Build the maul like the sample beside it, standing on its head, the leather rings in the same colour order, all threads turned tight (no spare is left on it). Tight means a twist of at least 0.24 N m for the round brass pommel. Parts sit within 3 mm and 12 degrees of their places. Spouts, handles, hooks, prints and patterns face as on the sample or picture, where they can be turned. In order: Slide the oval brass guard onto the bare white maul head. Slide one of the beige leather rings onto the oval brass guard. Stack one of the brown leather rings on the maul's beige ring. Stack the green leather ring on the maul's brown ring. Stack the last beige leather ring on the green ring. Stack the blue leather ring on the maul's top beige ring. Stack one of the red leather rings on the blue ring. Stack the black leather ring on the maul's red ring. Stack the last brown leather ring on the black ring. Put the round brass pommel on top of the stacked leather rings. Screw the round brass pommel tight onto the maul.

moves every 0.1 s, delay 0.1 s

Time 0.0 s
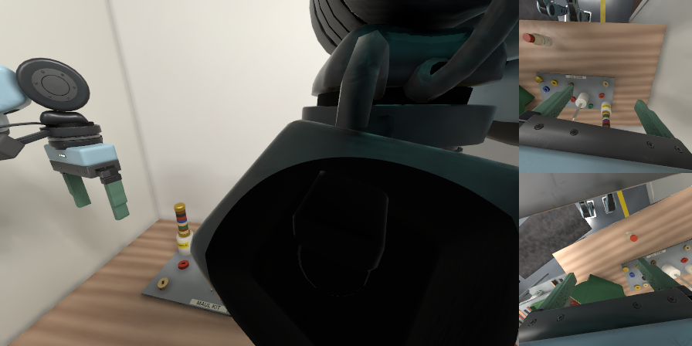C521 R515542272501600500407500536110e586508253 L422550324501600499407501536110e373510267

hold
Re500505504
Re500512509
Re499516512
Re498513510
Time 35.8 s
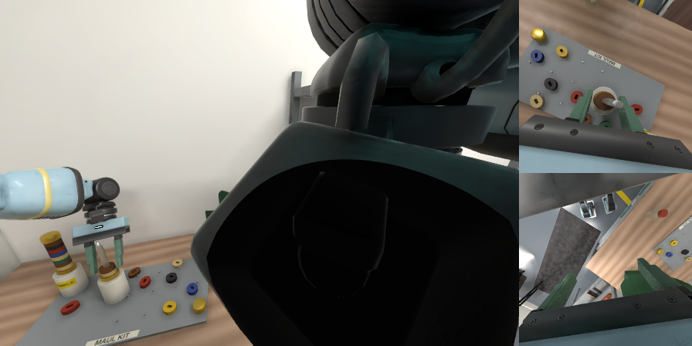C521 R515542272501600500407500536110e585513258 L395606338522586455410500456045e377531291

hold
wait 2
L495495509501503501500
L489492518502507501500
L482501524503512501500
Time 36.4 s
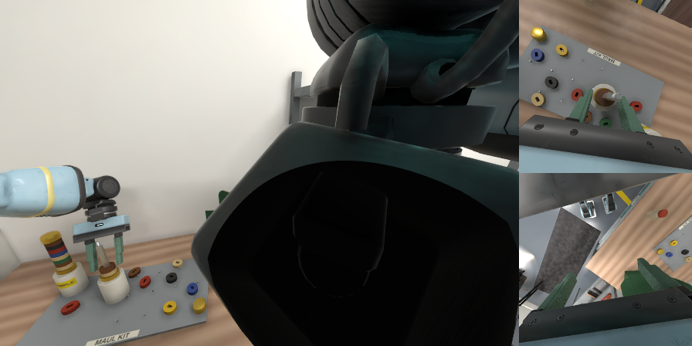C521 R515542272501600500407500536110e585513258 L393604341520587455409500459045e378531292

L476516525504515501500
L475531520505516501500
L478541514505514501500
L485539507504511501500
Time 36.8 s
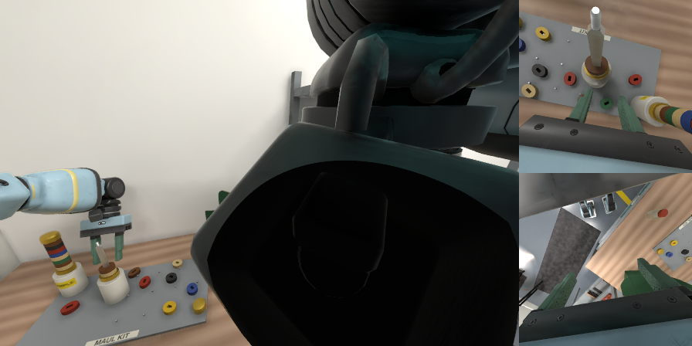C521 R515542272501600500407500536110e585513258 L384613350509590457402500480045e385535300

L493529503503508501500
L498515501502505500500
hold
L500500500
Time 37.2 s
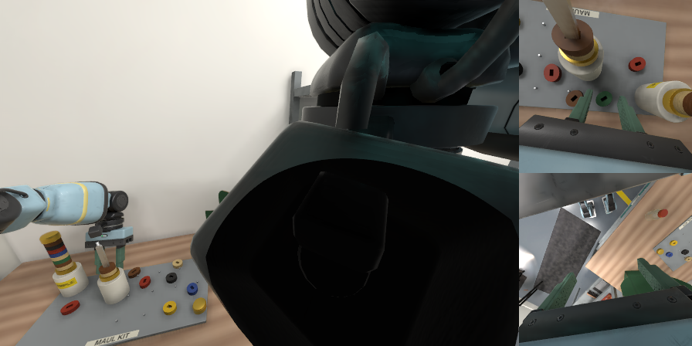C521 R515542272501600500407500536110e585513258 L381623351504591459401500490045e387541303

hold
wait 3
L500508500
L500516500
L500518500
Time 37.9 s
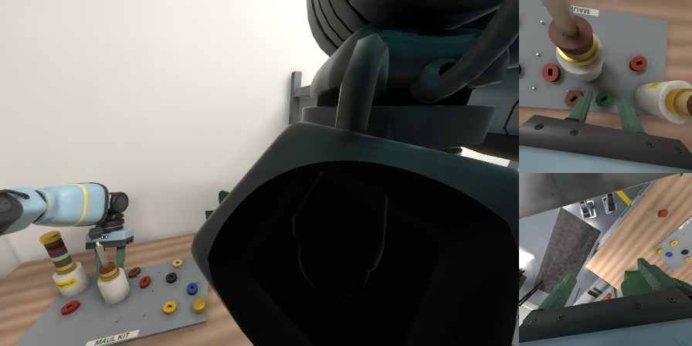C521 R515542272501600500407500536110e585513258 L381624351504591459401500490045e387542304

L500515501
L500509500
L500504500
hold
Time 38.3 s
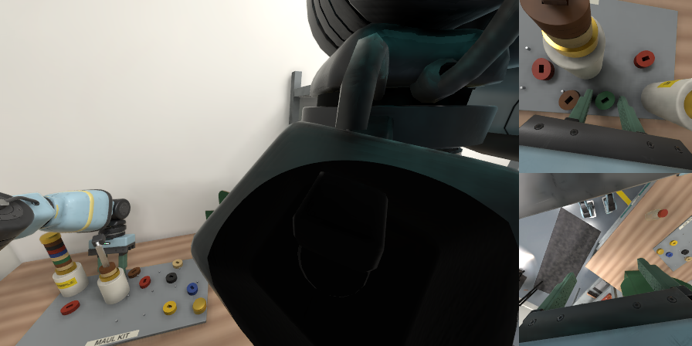C521 R515542272501600500407500536110e585513258 L381630351504591459401500490045e388545305

L500501500500500500474
hold
hold
hold
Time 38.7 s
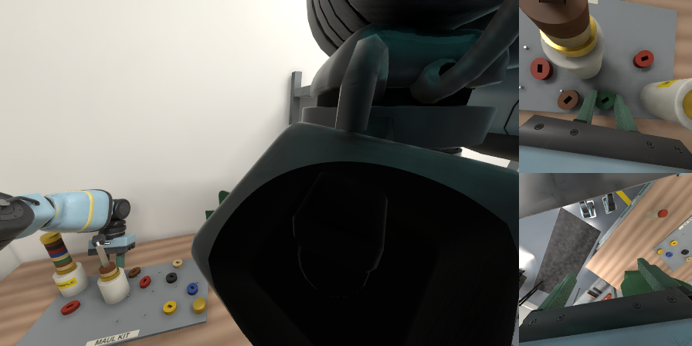C521 R515542272501600500407500536110e585513258 L380630351504591459401500490031e388545305

hold
hold
hold
L501489500
L501476500500502500500
